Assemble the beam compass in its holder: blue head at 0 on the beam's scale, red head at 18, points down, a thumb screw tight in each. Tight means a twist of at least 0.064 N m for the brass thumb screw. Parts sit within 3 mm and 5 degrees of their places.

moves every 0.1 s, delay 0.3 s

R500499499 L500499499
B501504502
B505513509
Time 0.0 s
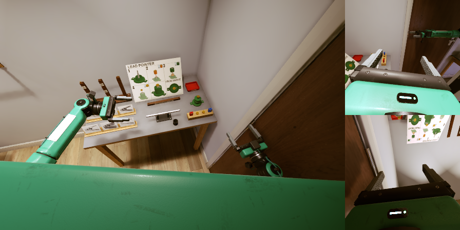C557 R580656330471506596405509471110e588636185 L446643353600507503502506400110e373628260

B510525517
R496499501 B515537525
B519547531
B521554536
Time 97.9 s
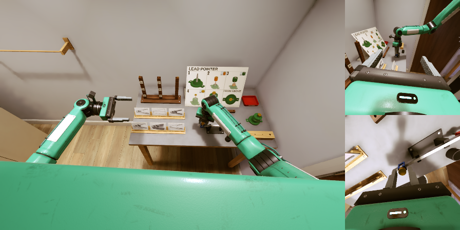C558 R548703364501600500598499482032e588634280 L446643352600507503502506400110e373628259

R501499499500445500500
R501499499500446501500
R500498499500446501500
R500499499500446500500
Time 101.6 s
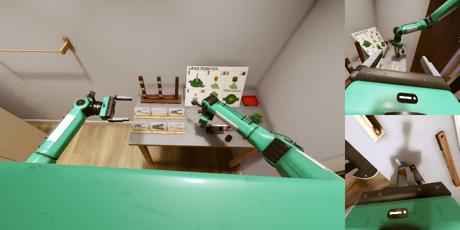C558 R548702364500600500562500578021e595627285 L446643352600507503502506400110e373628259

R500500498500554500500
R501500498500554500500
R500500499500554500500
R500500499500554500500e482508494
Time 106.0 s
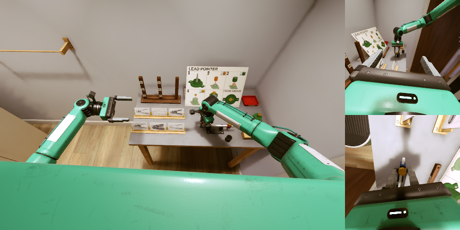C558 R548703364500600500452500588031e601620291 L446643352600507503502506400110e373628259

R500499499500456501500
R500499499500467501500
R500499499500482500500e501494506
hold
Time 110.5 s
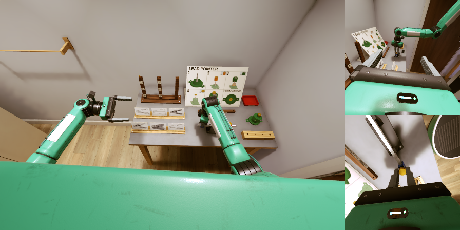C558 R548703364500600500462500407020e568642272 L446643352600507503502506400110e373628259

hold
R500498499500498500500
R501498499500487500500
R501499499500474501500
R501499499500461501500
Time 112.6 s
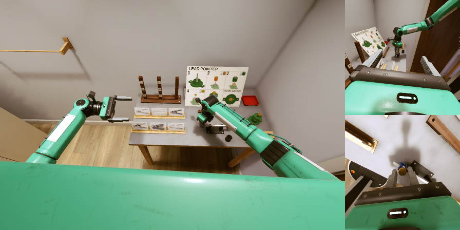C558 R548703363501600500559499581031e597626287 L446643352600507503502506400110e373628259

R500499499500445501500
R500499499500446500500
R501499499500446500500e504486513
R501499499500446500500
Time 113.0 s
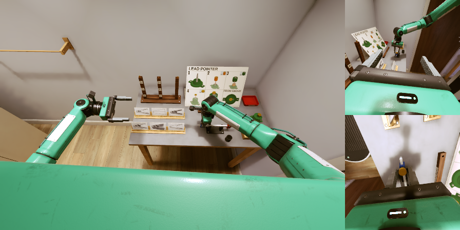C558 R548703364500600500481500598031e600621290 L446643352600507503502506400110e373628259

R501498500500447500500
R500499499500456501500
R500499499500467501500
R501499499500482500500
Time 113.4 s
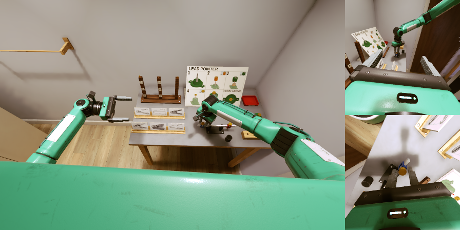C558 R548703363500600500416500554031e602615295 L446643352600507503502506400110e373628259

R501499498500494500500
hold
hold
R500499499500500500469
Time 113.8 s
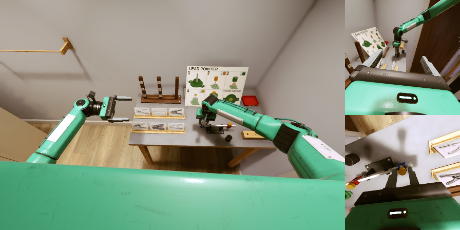C558 R548703364500600500401500516031e603614296 L446643352600507503502506400110e373628259

hold
hold
hold
R501499499500503500500
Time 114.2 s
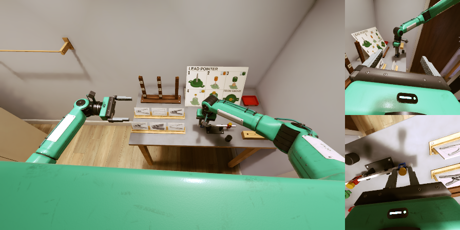C558 R548703363500600500401500515021e603614296 L446643352600507503502506400110e373628259

R501499499500513500500
R501499499500525500500
R500499499500539500500
R500499499500549500500
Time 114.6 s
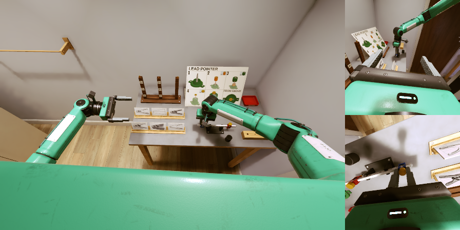C558 R548703363500600500402500520021e603614296 L446643352600507503502506400110e373628259

R500500499500553500500
R500500499500554499500
R500499499500555499500e493509494
R501499499500555500500
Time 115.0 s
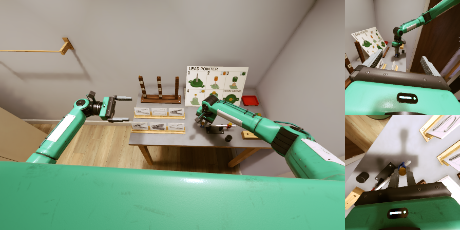C558 R548703363500600500431500573021e601618292 L446643352600507503502506400110e373628259

R501500499500554500500
R501500499500554500500
R500499499500554500500
R500500499500554500500
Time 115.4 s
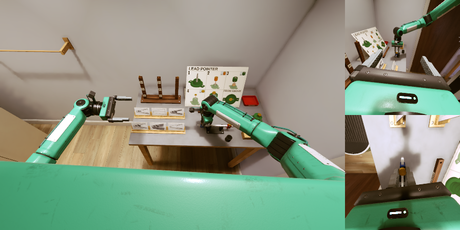C558 R548703364500600500496500600021e600622290 L446643352600507503502506400110e373628259

R500500499500555500500
R500500498500555500500
R500500498500554500500
R500500499500554500500e486510493
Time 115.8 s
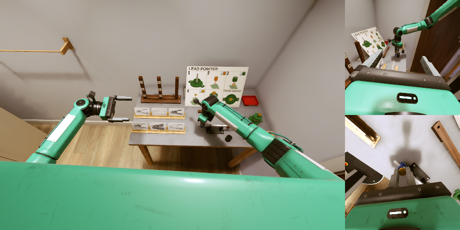C558 R548703364500600500577500564021e594629284 L446643352600507503502506400110e373628259

R501500499500554500500
R501500499500554500500
R500500499500555500500
R500500499500555500500
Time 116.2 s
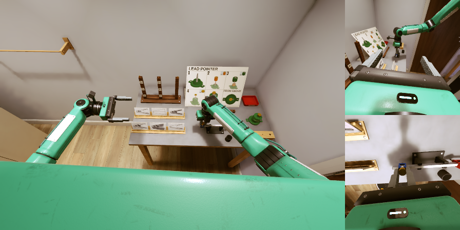C558 R548703364500600500599500488021e589634280 L446643352600507503502506400110e373628259

R500500499500554500500
R500500499500554500500e480508493
R500500499500554500500
R500500499500552500500
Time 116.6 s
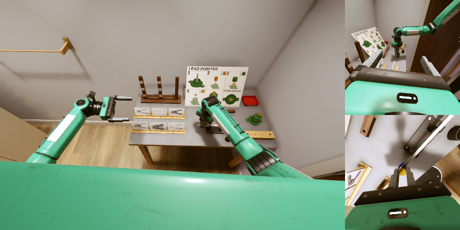C558 R548703364500600499559500419021e580639276 L446643352600507503502506400110e373628259

R501500499500544500500
R501500499501533500500
R501500499501518500500
R500500499500506500500
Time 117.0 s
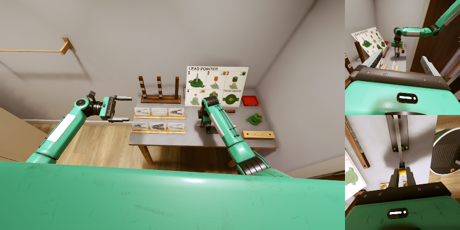C558 R548703364500600499485499401021e571642273 L446643352600507503502506400110e373628259

hold
hold
R501499499
R501499499500500500511
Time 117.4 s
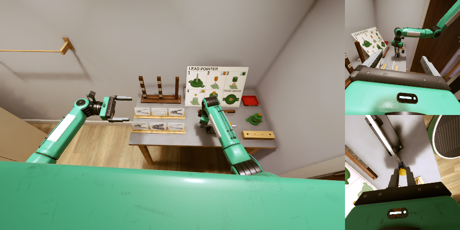C558 R548703364500600500462500407021e568642272 L446643352600507503502506400110e373628259

hold
hold
hold
R501499499500494500500
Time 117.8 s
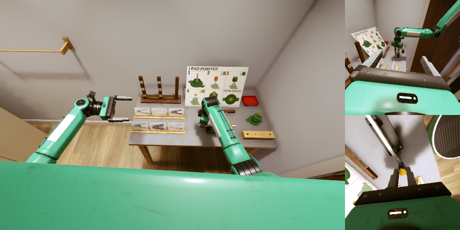C558 R548703363500600499462500407032e568642272 L446643352600507503502506400110e373628259

R501499499500483500500e511496505
R501499500500469500500
R501499500500456501500
R501499499500448501500
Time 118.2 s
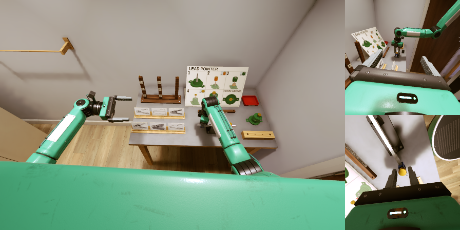C558 R548703363500600499473500404032e571642273 L446643352600507503502506400110e373628259

R501499499500446501500
R501499499500446501500
R501499499500446501500e521488512
R501499499500446501500
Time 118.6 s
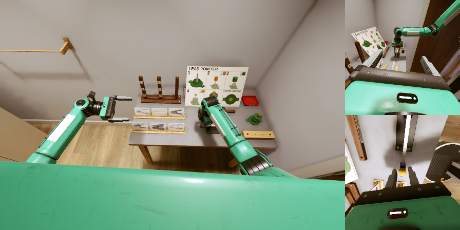C558 R548703364500600500535499406032e577640275 L446643352600507503502506400110e373628259

R501499499500446500500
R500499499500446500500
R500499499500446501500
R501499499500446501500
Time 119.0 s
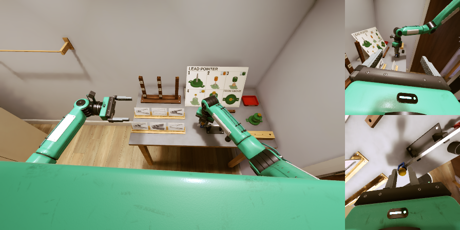C558 R548703364501600500596499471032e588634280 L446643352600507503502506400110e373628259

R501499499500446500500
R501499499500446500500
R500499499500445501500e511485514
R501499499500445501500
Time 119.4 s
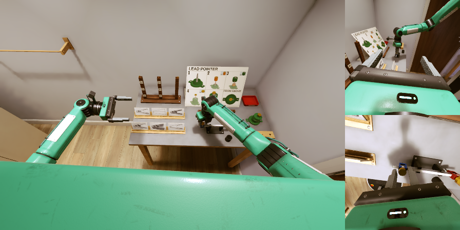C558 R548703364500600500592500540032e592631283 L446643352600507503502506400110e373628259

R501498500500446500500
R501499499500446500500
R500499499500446500500
R500499499500446500500
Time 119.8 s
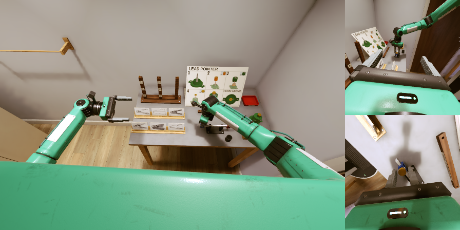C558 R548703364500600500523500597032e598623289 L446643352600507503502506400110e373628259

R501499499500446500500
R501499499500446501500
R501499499500446501500
R500499499500450500500
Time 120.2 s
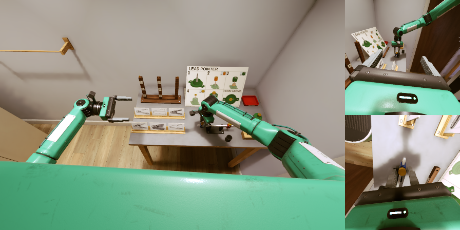C558 R548703364501600500446500584032e601619292 L446643352600507503502506400110e373628259

R500499499500460500500
R500499499500473501500
R501499499500487500500
hold
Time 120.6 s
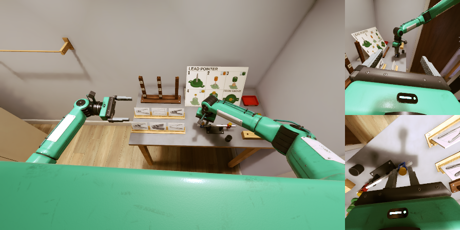C558 R548703364500600500404500527032e602615296 L446643352600507503502506400110e373628259

hold
R500499499500501501469
hold
R501499499500500500500
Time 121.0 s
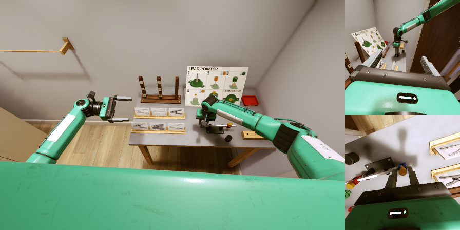C558 R548703364500600500401500515032e603614296 L446643352600507503502506400110e373628259

hold
R501499499500501500500
R501499499500510500500
R501499499500521500500
R500499498500533500500
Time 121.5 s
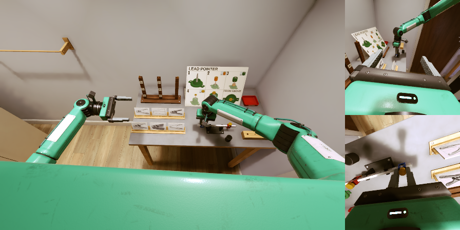C558 R548703364500600500401500516021e603614296 L446643352600507503502506400110e373628259

R500499499500542500500e496506497
R500499499500546500500
R500499499500547499500
R500499499500547499500
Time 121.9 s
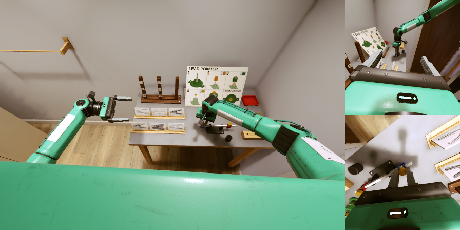C558 R548703363500600500410500544021e602616294 L446643352600507503502506400110e373628259

R500499499500547500500
R501499499500547500500
R501500499500547500500
R501499499500547500500
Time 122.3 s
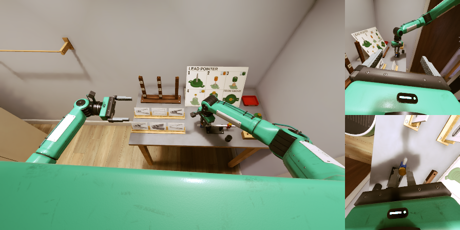C558 R548703364500600500468500595021e600620291 L446643352600507503502506400110e373628259

R500499499500546500500
R500499499500539499500
R501499499500530499500
R501499499500517500500
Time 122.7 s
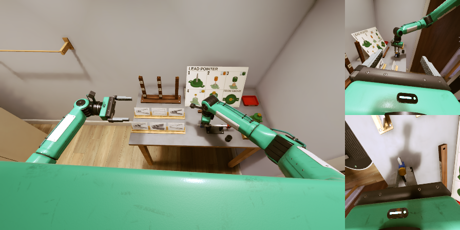C558 R548703364500600500529500596021e598624288 L446643352600507503502506400110e373628259

hold
R500499499501501500500
hold
hold
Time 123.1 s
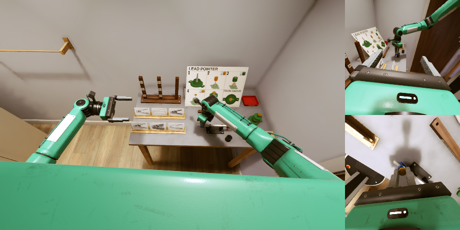C558 R548703364500600500568500574021e596627286 L446643352600507503502506400110e373628259

R501499499
hold
hold
R499499499
